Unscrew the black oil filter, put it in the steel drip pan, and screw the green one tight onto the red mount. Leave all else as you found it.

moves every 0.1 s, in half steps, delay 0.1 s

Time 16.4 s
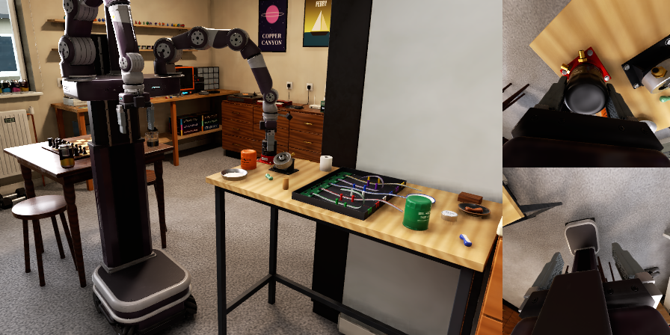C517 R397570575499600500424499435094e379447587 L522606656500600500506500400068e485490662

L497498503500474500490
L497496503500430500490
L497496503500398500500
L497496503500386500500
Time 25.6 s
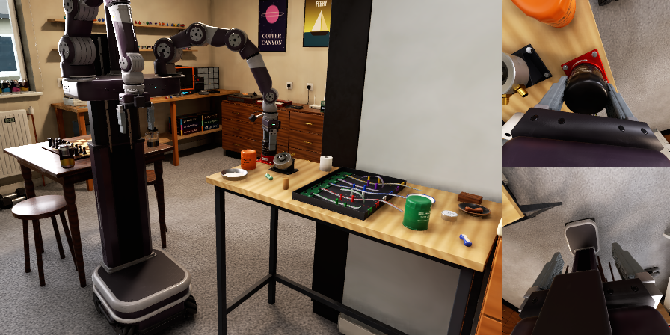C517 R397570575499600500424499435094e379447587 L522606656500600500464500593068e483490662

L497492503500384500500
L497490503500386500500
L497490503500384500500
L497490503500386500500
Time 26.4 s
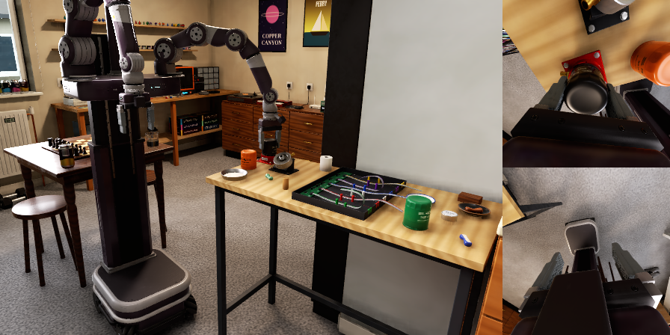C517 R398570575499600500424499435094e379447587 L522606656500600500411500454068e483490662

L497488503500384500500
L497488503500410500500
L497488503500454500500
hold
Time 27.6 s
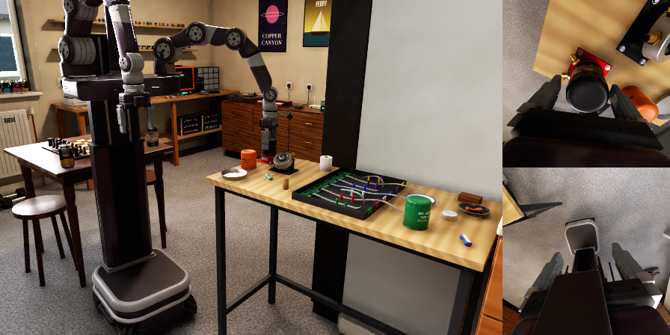C517 R397570576499600500424499435094e379447587 L522605657500600500458500409089e483490662

L496498502500610500500
L496498502498612501500
L497498499498612501500
L497498499499614498500
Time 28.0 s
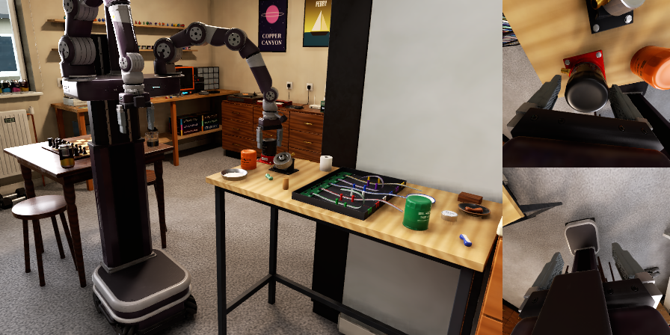C517 R397570576499600500424499435094e379447587 L522605657499600500406499465089e483490662

L498498501499614498500
L498498501500614500500
L498498501500614500500
L496498500500612500500
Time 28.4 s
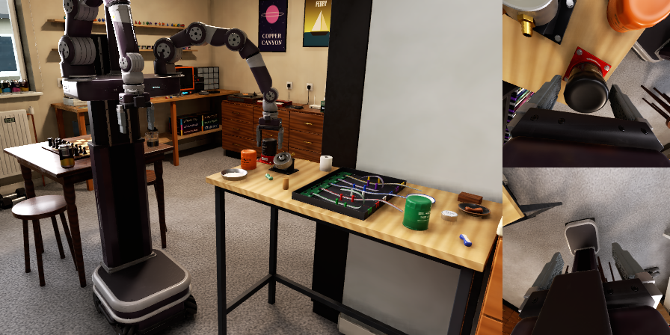C517 R397570576499600500424499435094e379447587 L522605657500600500412500547089e483490662

L496496500500612500500
L498496501498614501500
L498498501498614501500
L498500501499614498500
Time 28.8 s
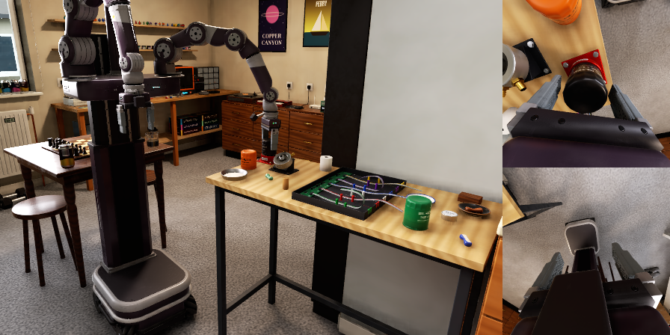C517 R397570576499600500424499435094e379447587 L522605657499600500475500597089e483490662

L498498501499612498500
L496498500500612500500
L496498500500612500500
L498498501500614500500
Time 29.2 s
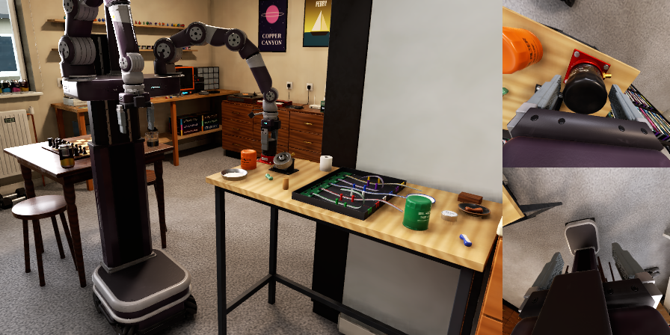C517 R397570576499600500424499435094e379447587 L522605657500600500555500584089e483490662

L498498501499614498500
L498498501499612498500
L498498501499614498500
L496498500500614500500
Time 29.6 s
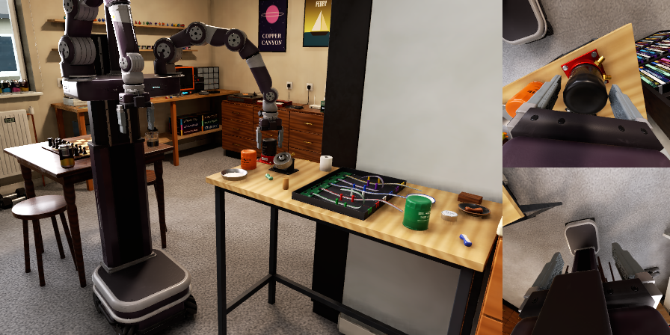C517 R397570576499600500424499435094e379447587 L522605657500600500599500515089e483491662

L496498500500614500500
L498498501499612498500
L498498501499614498500
L498498501499612498500
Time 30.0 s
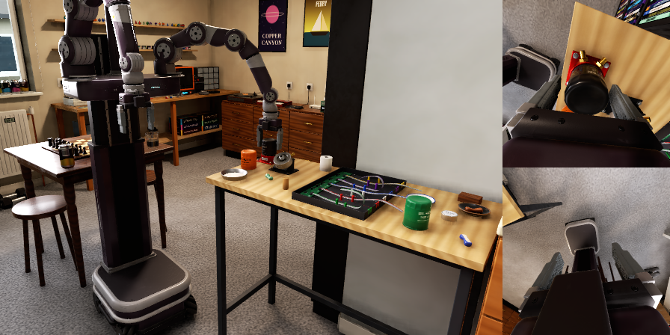C517 R397570576499600500424499435094e379447587 L522606657500600500583500445089e483491662

L497498499500614500500
L498498501500606500500
L498498501499566498500
L496498502499524498500
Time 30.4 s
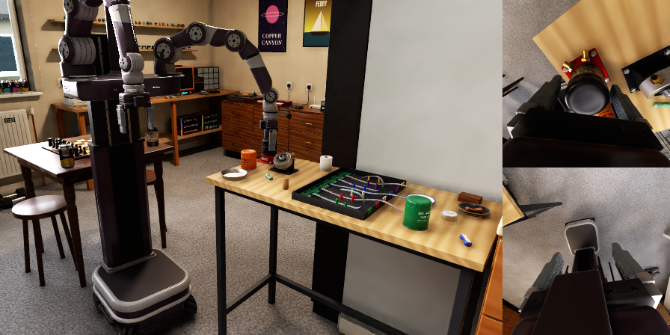C517 R397570576499600500424499435094e379447587 L522606657500600500517500401089e483491662

L496496500
L497496499500498500460
L497496499500498500460
L498498501500500500460
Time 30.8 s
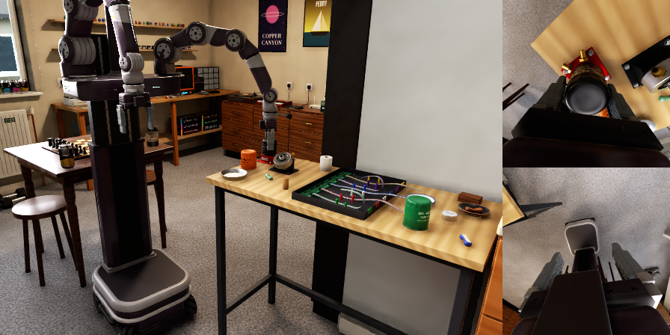C517 R397570575499600500424499435094e379447587 L522606656500600500506500400069e483491662

L497498503500500500490
L497498503500492500490
L497498503500454500490
L497496503500412500500
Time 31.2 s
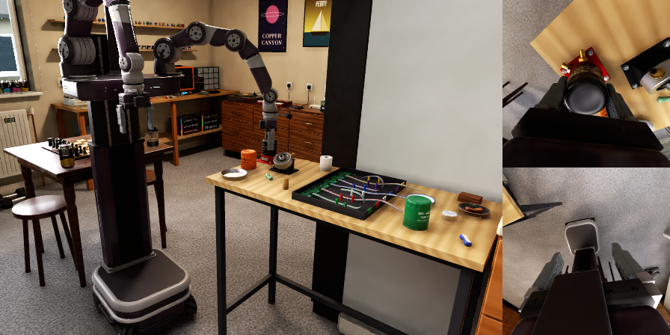C517 R397570575499600500424499435094e379447587 L522606656500600500512500401069e483491662

L497496503500390500500
L497496503500384500500
L497496503501384502500
L497496503501384502500
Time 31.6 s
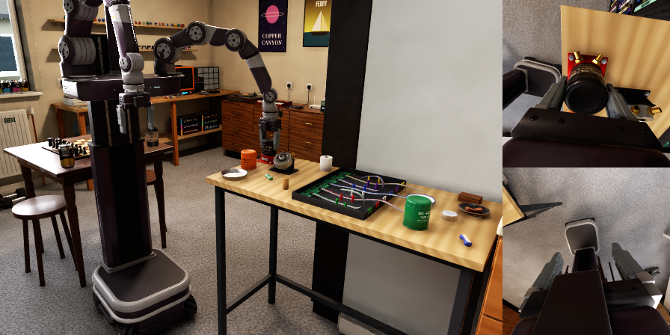C517 R397570575499600500424499435094e379447587 L522606656501600500579499438069e483491662

L497496503501384502500
L497494503501386502500
L497494503501386502500
L497494503501386502500
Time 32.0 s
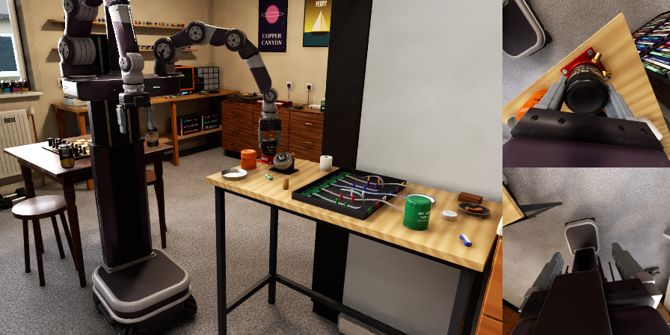C517 R397570575499600500424499435094e379447587 L522606656501600500599499517069e483491662

L497494503499386503500
L497494503498384501500
L497494503498384501500
L497494503498384501500
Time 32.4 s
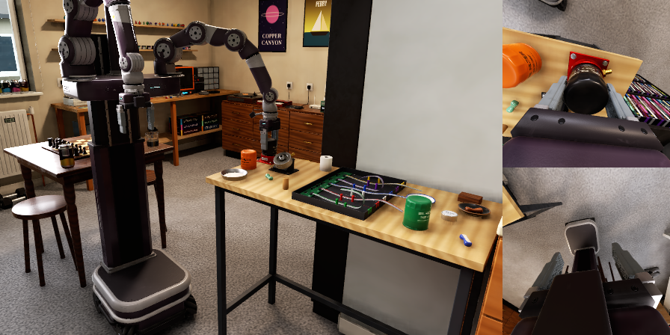C517 R397570575499600500424499435094e379447587 L522606656500600501554499584069e482491662

L497492503498386501500
L497492503498384501500
L497492503500384500500
L497492503500386500500
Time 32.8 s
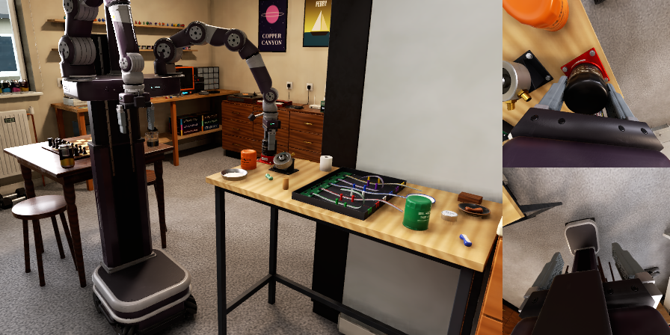C517 R398570575499600500424499435094e379447587 L522605656500600501473500596069e482491662

L497492503500384500500
L497492503500384500500
L497492503500384500500
L497490503500386500500
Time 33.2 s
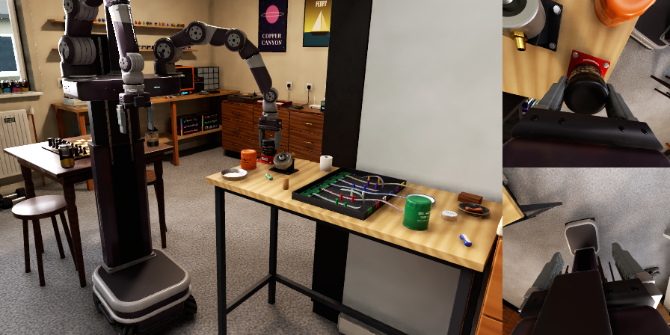C517 R397570575499600500424499435094e379447587 L522605656500600500411500545069e482491662

L497490503500386500500
L497490503500384500500
L497490503500384500500
L497490503500384500500
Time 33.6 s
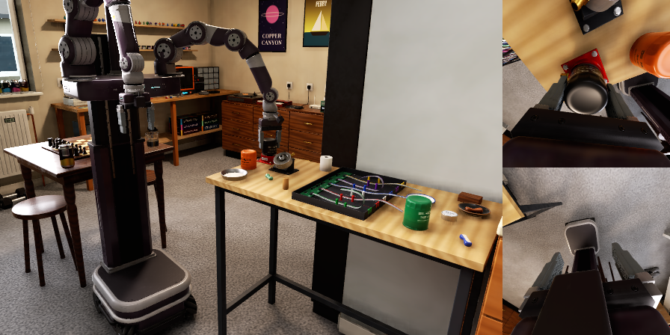C517 R398570575499600500424499435094e379447587 L522605656500600500403500474069e482490662

L497490503500386500500
L497490503500394500500
L497490503500430500500
L497490503500472500500
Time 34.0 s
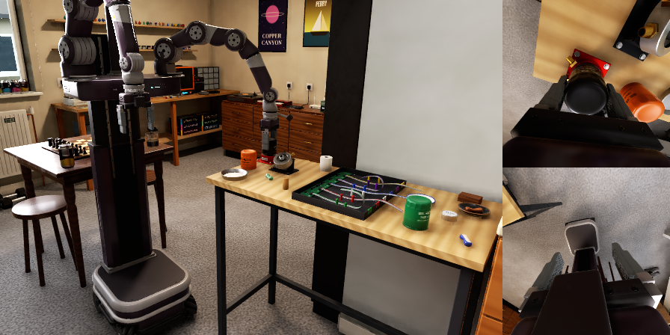C517 R398570575499600500424499435094e379447587 L522605656500600500459500409069e482490662

hold
hold
L497490503500500500521
hold
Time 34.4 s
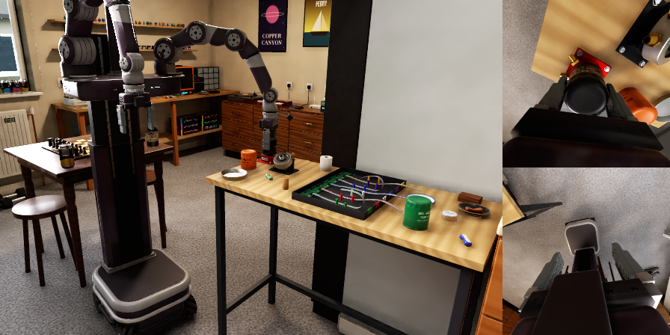C517 R398570575499600500424499435094e379447587 L522605656500600500464500407071e482490662

hold
hold
L499498498500506500500
L497498499500546500500
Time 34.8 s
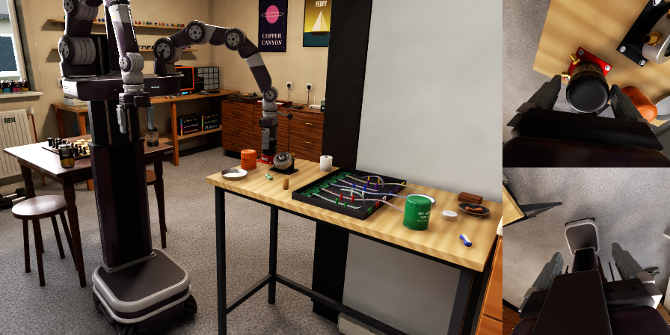C517 R397570576499600500424499435094e379447587 L522604657500600500463500407090e482490662

L498498501500588500500
L496498502500610500500
L496498502500612500500
L497498499497612499500
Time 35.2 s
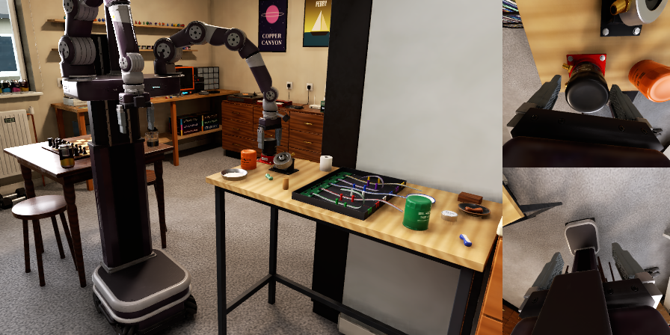C517 R397570576499600500424499435094e379447587 L522604657500600500421500438090e482490662

L497498499497614499500
L498498501500614500500
L496498502500614500500
L498498501500614500500
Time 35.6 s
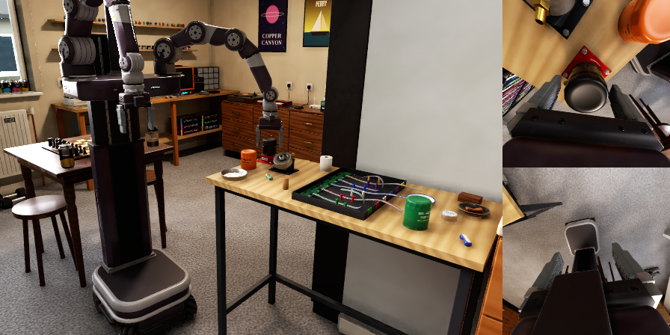C517 R397570576499600500424499435094e379447587 L522605657500600500404500527090e482490662

Re498500501 L498498501499614498500e506496499
L497498499500612500500
L496498500500612500500
L496498502500614500500
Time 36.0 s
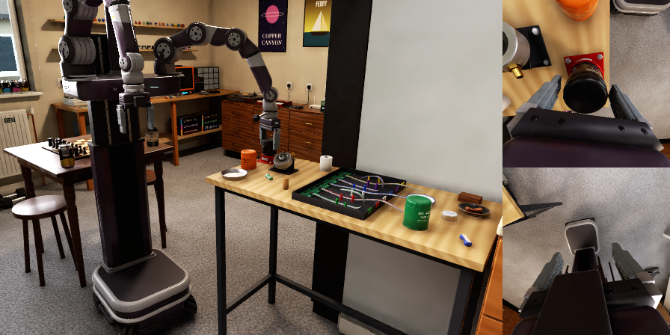C517 R397570576499600500424499435094e379447587 L522605657500600500446500584090e483490662

L498496501500614500500
L498498501500612500500
L497498499500612500500
L496498500500614500500
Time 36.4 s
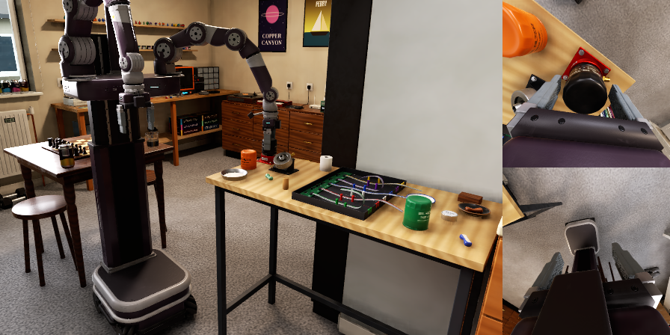C517 R397570576499600500424499435094e379447587 L522605657500600500537500593090e483490662

L498498501499614498500
L498498501497614499500
L498498501500612500500
L498498501500612500500
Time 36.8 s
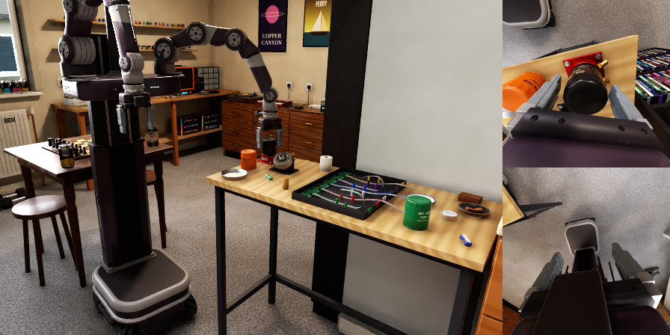C517 R397570576499600500424499435094e379447587 L522605657500600500594500535090e483490662

L496498500500614500500
L496498500499614498500
L498498501499614498500
L498498501500612500500
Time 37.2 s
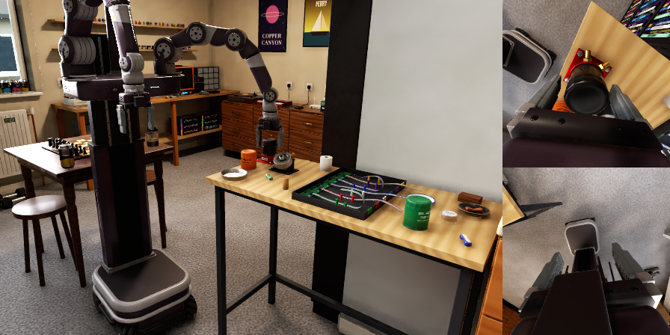C517 R397570576499600500424499435094e379447587 L522605657500600500589500454090e483490662

L498498501500612500500
L497498499499614498500
L497498499499606498500
L496498502500566500500
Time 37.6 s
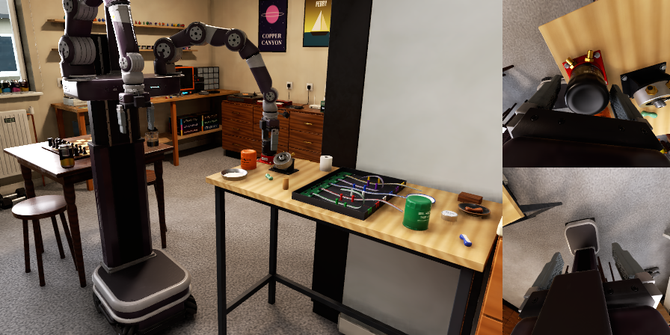C517 R397570576499600500424499435094e379447587 L522605657500600500526500403090e483490662

L496498502500524500500
hold
L497496499500500500460
L497496499500500500460
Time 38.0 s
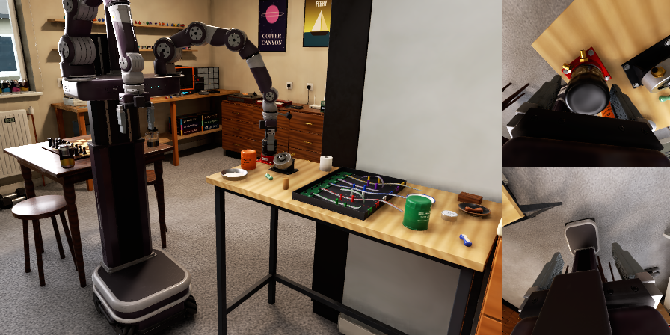C517 R397570576499600500424499435094e379447587 L522605657500600500506500400090e483491662

L498498501500500500460
L497498503500498500490
L497498503500492500490
L497498503500454500490
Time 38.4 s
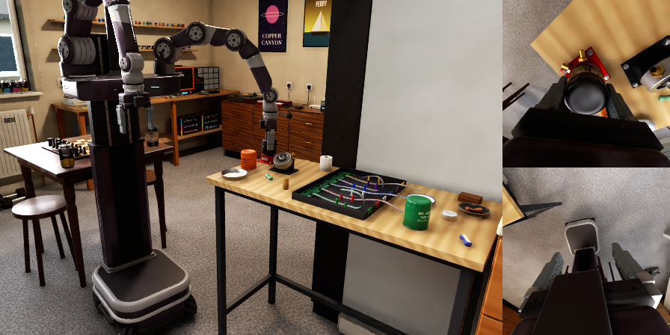C517 R397570575499600500424499435094e379447587 L522605656500600500507500400068e483491662

L497496503500412500500
L497496503500388500500
L497496503500384500500
L497496503500384500500
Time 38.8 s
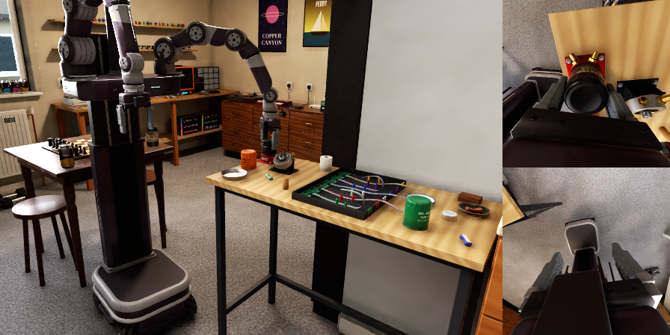C517 R397570575499600500424499435094e379447587 L522605656500600500564500423068e483490662

L497496503500386500500
L497496503500386500500
L497496503500384500500
L497494503501384502500
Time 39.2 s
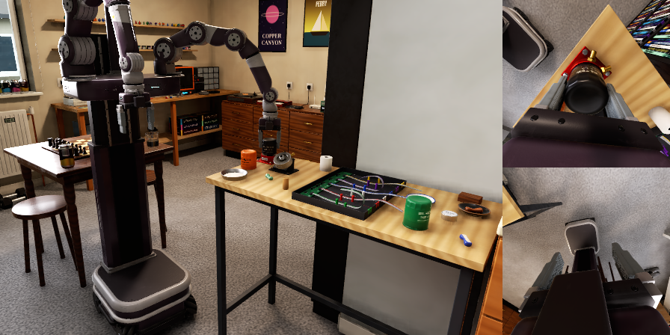C517 R397570575499600500424499435094e379447587 L522605656500600500600500496068e483490662

L497494503501384502500
L497494503501386502500
L497494503501384502500
L497494503500384500500
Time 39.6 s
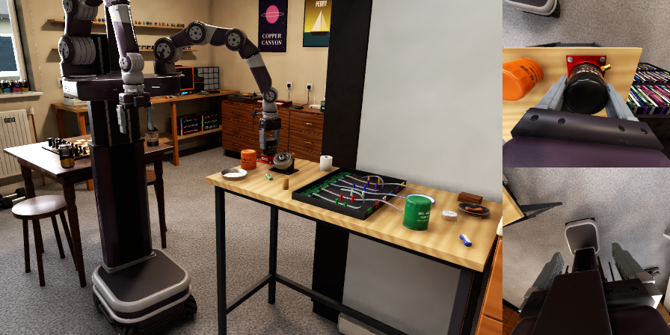C517 R397570575499600500424499435094e379447587 L522605656500600500577500563068e483490662

L497494503500386500500
L497494503500384500500
L497492503500384500500
L497492503500384500500
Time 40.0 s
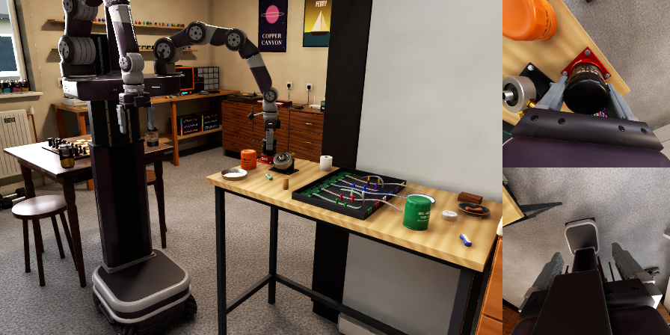C517 R397570575499600500424499435094e379447587 L522605656500600500504500600068e483490662

L497492503500386500500
L497492503500386500500
L497492503500384500500
L497492503501384502500
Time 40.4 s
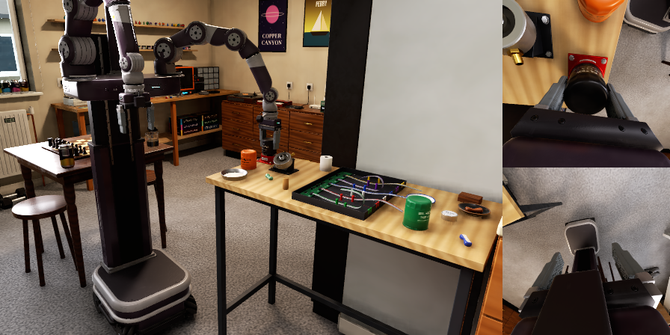C517 R397570575499600500424499435094e378447587 L522605656500600500429500570068e483490662

L497492503501386502500
L497494503500386500500
L497494503502386499500
L497494503503386501500
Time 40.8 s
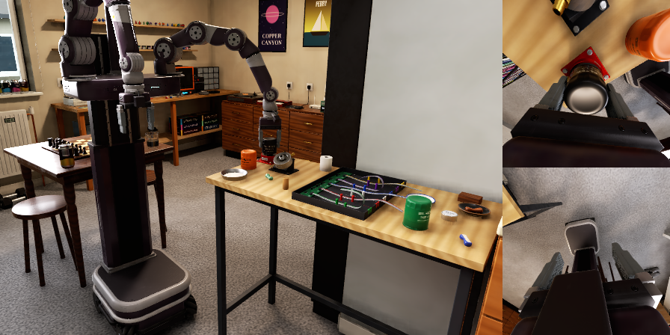C517 R397570576499600500424499435094e379447587 L522605656500600499401500484068e483490663

L497494503503384501500
L500494500502386499500
L499494498501394497500
L499494498499432498500
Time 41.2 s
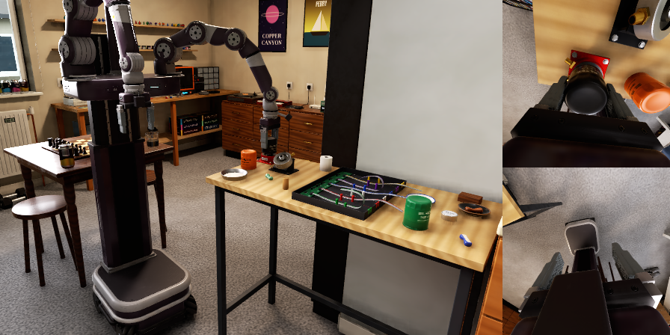C517 R397570576499600500424499435094e379447587 L522604657499600500438500422068e483490662

L497496499500474500500
hold
hold
L498484501
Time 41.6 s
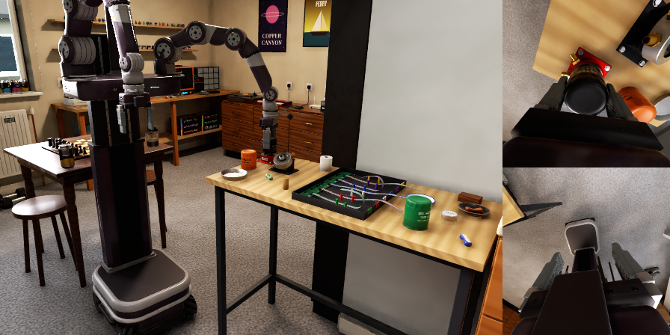C517 R397570576499600500424499435094e379447587 L522604657500600500464500407068e482490662

L496470502
L496450500
L495432498500502500500
L492424491500506500500
